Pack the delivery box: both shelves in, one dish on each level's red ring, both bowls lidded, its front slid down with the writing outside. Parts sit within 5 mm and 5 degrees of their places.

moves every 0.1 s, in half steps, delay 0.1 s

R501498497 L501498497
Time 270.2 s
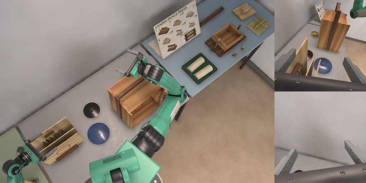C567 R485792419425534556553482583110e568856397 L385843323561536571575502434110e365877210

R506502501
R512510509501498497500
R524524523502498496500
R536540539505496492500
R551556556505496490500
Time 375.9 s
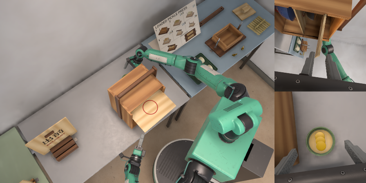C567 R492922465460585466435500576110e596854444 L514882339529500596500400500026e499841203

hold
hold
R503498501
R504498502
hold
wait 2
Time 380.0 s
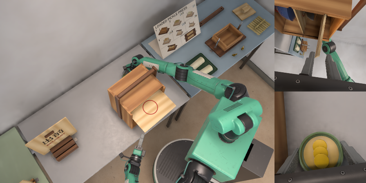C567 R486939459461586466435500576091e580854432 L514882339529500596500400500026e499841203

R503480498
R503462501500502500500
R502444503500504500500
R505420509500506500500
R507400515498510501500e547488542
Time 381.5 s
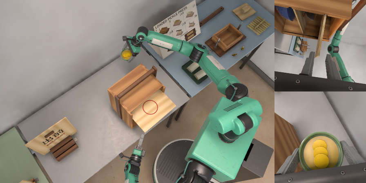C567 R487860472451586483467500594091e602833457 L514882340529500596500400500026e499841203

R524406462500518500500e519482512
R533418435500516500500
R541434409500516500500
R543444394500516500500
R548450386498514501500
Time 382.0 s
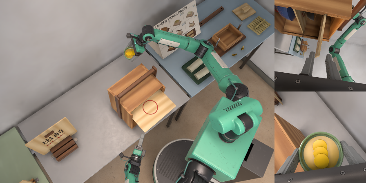C567 R495843454449585491481499598091e610830461 L514882339529500596500400500026e499841203

R548450386498514501500
R548450386499514498500
R546450385499514498500
R545450383499514498500
R546450385500514500500
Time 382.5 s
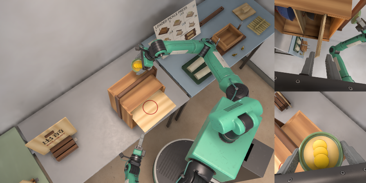C567 R507830425448585497495500600091e609828462 L514882339529500596500400500026e499841204

R548454386500514500500
R548464391500514500500
R545490402499516498500e455474492
R544520412499516498500e475466501
R547556427499514498500e491484501
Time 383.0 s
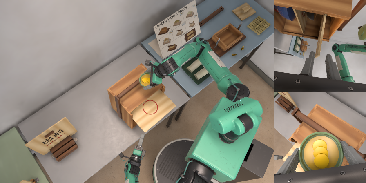C567 R520827397448585506511499599091e599822460 L514882339529500596500400500026e499841204

R547584438500514500500e495522491
R546604448500516500500
R545610451500516500500
R546614453499514498500
R545612451500514500500e505568474
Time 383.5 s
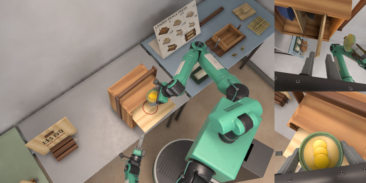C567 R530852385449585512523500597091e599834456 L514882339529500596500400500026e499841203

R539598457500514500500e498538482
R535580465500512500500e496526486
R525556475500508500500
R517534485
R509514495500502500500
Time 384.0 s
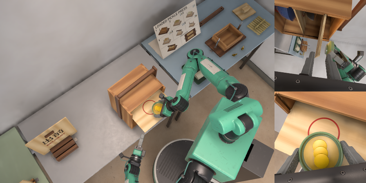C567 R537871377450585517532500595091e599843451 L514882339529500596500400500026e499841204

hold
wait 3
R503498501
R501500502
hold
hold
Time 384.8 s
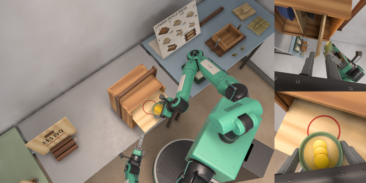C567 R537871377450585517532500595091e599844451 L514882339529500596500400500026e499841204

hold
R499500503
R496500505
R487502510
R481502514
R474504518
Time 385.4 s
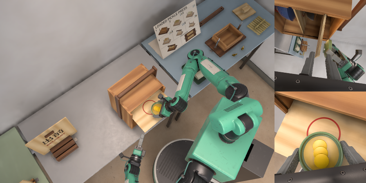C567 R534872379450585517532500595091e600843452 L514882339529500596500400500026e499841204

R470506521
R469508522
R470508521
R475508517
R482508513
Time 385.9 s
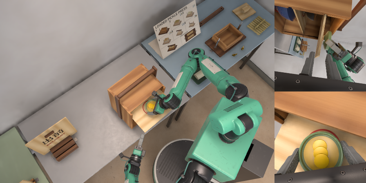C567 R526875384450585517532500595091e601842453 L514882339529500596500400500026e499841204

R491510508
R496510505
R501510502
R502506499
R502504499
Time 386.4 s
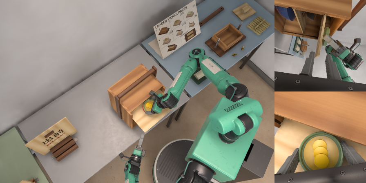C567 R524878385450585517532500595091e601843453 L514882339529500596500400500026e499841204

R502502499500500500519
hold
hold
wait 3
R506492499 L496506498498498501500
R509486499 L489518493495496503500
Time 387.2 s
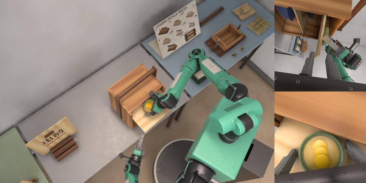C567 R524878385450585517532500595110e601843453 L514883339529501596500400501026e499841203

R514474496e495484508 L477536489491494505500
R519464493 L466548486488492507500
R521452485496498498500 L460554485487492506500
R518442475491496494500 L460554485489492505500
R509432461485494488500 L469542488491494505500
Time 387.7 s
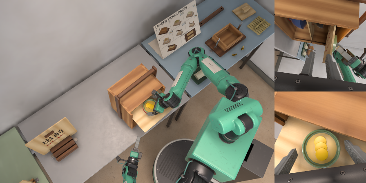C567 R528869382451586515531501595110e598839454 L505894336523510597504401509026e500841203

R501428448477492481500 L481526493495496503500
R493422443469488477500 L493512497
R494418445464484473500 L500504500498498501500
R504414460461484470500
R515412479458484470500
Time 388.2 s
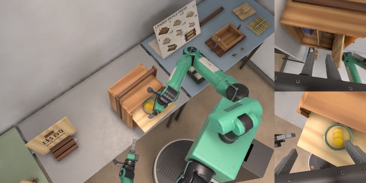C567 R527849369469594488523519595110e586833450 L502899335520514597506401513026e500842203

R523422500462484472500 L503496501500500500500
R525434510468486478500
R521452511478490483500 L503498501
R516470507487494490500
R508484502492498495500
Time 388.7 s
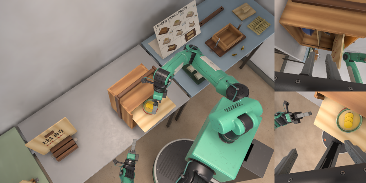C567 R531833370492591460519541589110e588830452 L502899335520514597505401513026e500842203

hold
hold
hold
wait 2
R504502500 L504498502
hold
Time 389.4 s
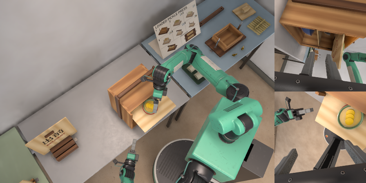C567 R532832370493591458519542589110e588830452 L502899335520514597505401513026e500842203

hold
hold
B499502498
B498508492
B496516484
B493525474
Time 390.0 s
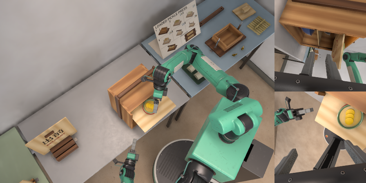C567 R533832370492590458520543588110e591831450 L502899335522514597506401513026e497842203

B491534466
B489542458
B488549451
B487555445
B486560440
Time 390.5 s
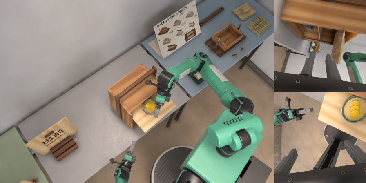C567 R535832361486591460533542584110e605831430 L500899331535514592508401512026e474842201

B485565435
B485568432
B485570430
B484571429
B484570429
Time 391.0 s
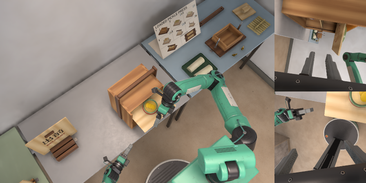C567 R536832346477591464552542574110e621831395 L495899325557514581510401510026e437842206

B485569430
B485567433
B486563437
B487557443
B488552448
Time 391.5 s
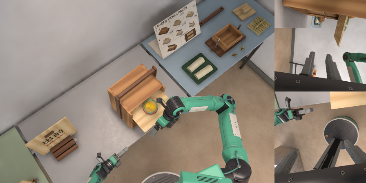C567 R533832330469591472570542558110e628831360 L488899321576514564512401507026e405842219

B488545455
B490538461
B492530470
B495521479
B497512488
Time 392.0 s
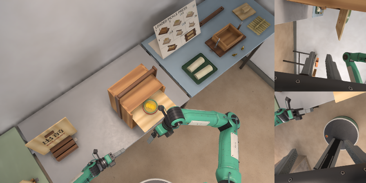C567 R530832322465591476577542548110e629831340 L484899319584514553513401505026e389842229

hold
hold
hold
hold
hold
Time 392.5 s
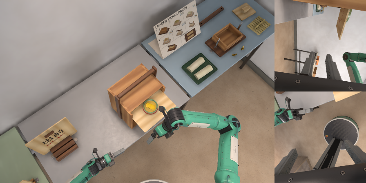C567 R531832322465591476577543547110e629831339 L484899320584514552513401505026e388842230

hold
hold
hold
R505506504504500502500
R507518512509500504500
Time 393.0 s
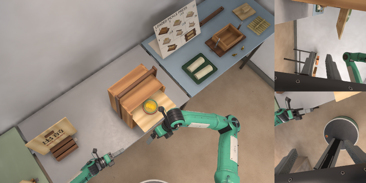C567 R530832323465591477577542548110e629831338 L484899320584514553513401505026e388842230

R513536525518498506500
R520550540526498508483
R525566553535496511500
R529576562542496514460
R533582569547496516461
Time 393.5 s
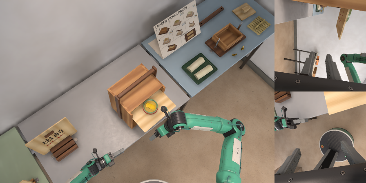C567 R534847334457590499572535560072e642838331 L484899320584514552513401505026e388842230

R534582571549496515460
R535580568549496515461
R534580566550496516467
R532578560548496517500
R531574554548496517500
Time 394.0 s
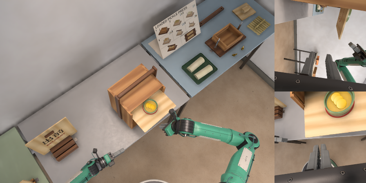C567 R542866351446578531566517573000e661847312 L484899320584514552513401505026e388842230

R526566543543498516500
R523554533536500513500
R514536522525500510500
R508522514516500507500
R505510504
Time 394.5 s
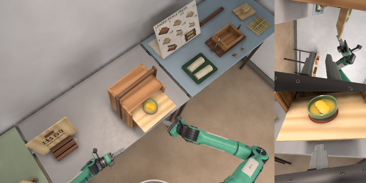C567 R547880360437558551564501577000e669852299 L484899320584514553513401505026e388842230

R502504499503500501500
hold
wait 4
R501496497
hold
hold
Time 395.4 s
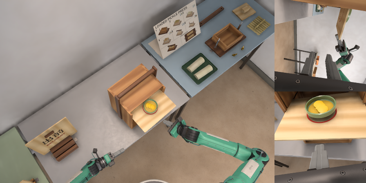C567 R547881360437557552564500577000e669853298 L484899320584514552513401505026e388842230

hold
R498498501
R495500503
R490500506
R489500509
R487498513
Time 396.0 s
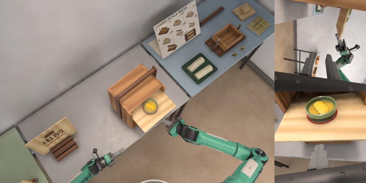C567 R546881362436557552564500577000e667854299 L484899320584514553513401505026e388842230

R487498513e484500519
R485498514
R484498519
R480500524
R472500531
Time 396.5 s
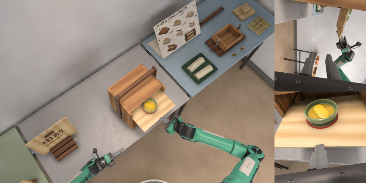C567 R541881367437557552563500577000e662855304 L484899320584514553513401505026e388842230

R466500537
R462500542
R462500545
R460500546
R460500546e452500537
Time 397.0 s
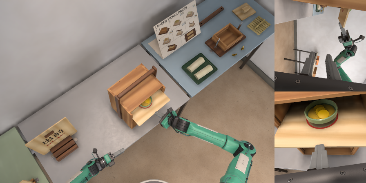C567 R532881377437557552563500577000e651857312 L484899320584514553513401505026e388842230

R462500545
R464500541
R468500536
R474500530
R480500524
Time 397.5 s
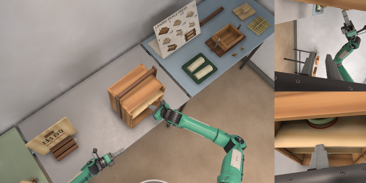C567 R522881388437557552563500577000e640857319 L484899320584514553513401505026e388842230

R487500517
R492500510
R497500507
R497500507
hold
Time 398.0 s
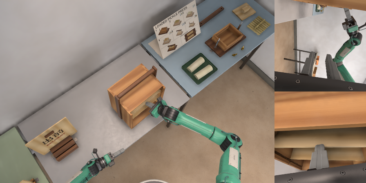C567 R520881391437557552563500577000e638857321 L484899319584514553513401505026e388842230

hold
R502500499 L496492505504502502500
R509500492 L488482512510506505500
R521500477500500500500 L479466523521512511500
R535498462 L471452529530516514500
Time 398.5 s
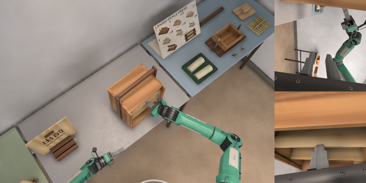C567 R522881389437557552563500577000e640857319 L481896323586513550517401497026e387840232

R553498444500500496500e553490475 L463438539539520521500
R565498434498500489500e563484473 L457430548545524524500
R574500429498500485500e565478472 L453424553548526525500
R575502428496500482500e562474471 L451428554548526525500
R570502434495500480500 L446426554547526527500
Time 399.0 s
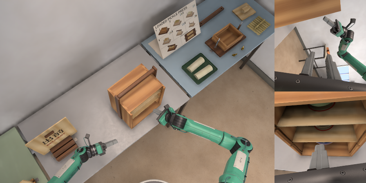C567 R538881373443564551564495577000e656853311 L470878335592515536531416455026e384830239

R560502444495500480500 L444428551543524528500
R543502459497500483500 L434428550536520532500
R526500474498500489500 L428432547528518534500
R512498485 L418434546520514540500
R506498494 L411438543515512543500
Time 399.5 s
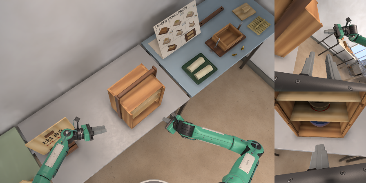C567 R548882364451572550563489577000e663849308 L454862347592530526539442428026e383820246

L404436542512510547500e498444532
L403436541512508547500
L400438536512506547500
L398448525509506546500
L394464507505504542500
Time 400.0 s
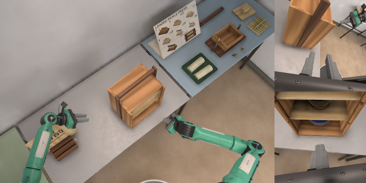C567 R548882364451572550563489577000e663849308 L427846358575562524551469420026e383807252

L388480486501502539500
L381498463500500538500
L380508447499498536500e488478458
L378514439496496535500e489480455
L381516439495496534500
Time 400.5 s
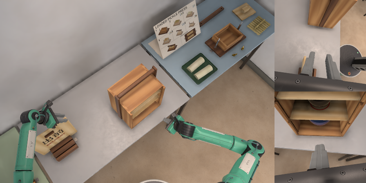C567 R548882364451572550563489577000e663849308 L397844351549584523558488420026e380801244

L394516446496496531500
L411512454498496527500
L438506468497498518500
L463502478497500511500
L484500489
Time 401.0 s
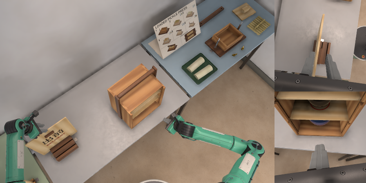C567 R548882364451572550563489577000e663849308 L372847339529593521562499421026e379800237

hold
L503498498501500502500
hold
hold
hold
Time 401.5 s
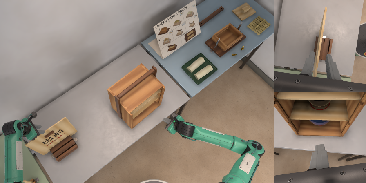C567 R548882364451572550563489577000e663849308 L371848339527594522562500421026e379800236

hold
R503500498
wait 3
L502504499
L502510499500498500500
L503522498
L504532500
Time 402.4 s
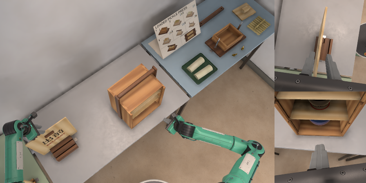C567 R548882364451572550563489577000e663849308 L371850339527594522562500422026e379801236

L507542500
L510544505
L512538504
L512528504500498500500
L508516502
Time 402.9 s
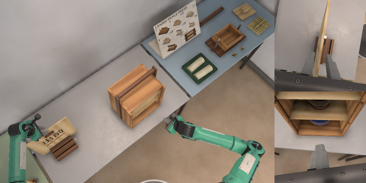C567 R548882364451572550563489577000e663849308 L373861340527594522563500422026e379803237

L506508501
hold
hold
L502496496501500502474
hold
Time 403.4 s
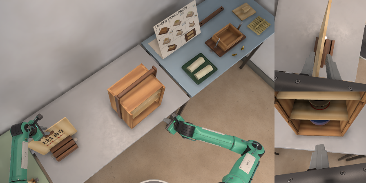C567 R548882364451572550563489577000e663849308 L374862340527594522563500422026e379804237

hold
hold
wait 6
L503486498
L503476498
L503458498
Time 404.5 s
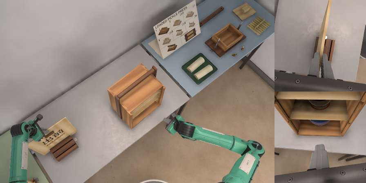C567 R548882364451572550563489577000e663849308 L373860340527594522563500422005e379803237

L503442498e500484507
L508426498502500499500e499478506
L514418501
L532416506
L552418515
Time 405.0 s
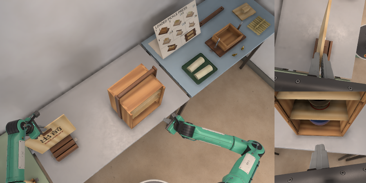C567 R548882364451572550563489577000e663849308 L376843341527594522563500422006e379799237

L575420522
L592422528
L603426530
L607426533e513474551
L609426532
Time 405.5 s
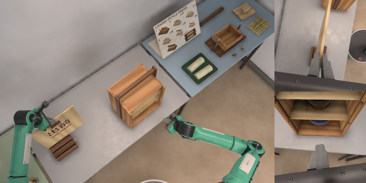C567 R548882364451572550563489577000e663849308 L397826348527594522563500422005e381794246

L609424529
L607424521
L606420512
L604416502502500499500
L602414491e522458540
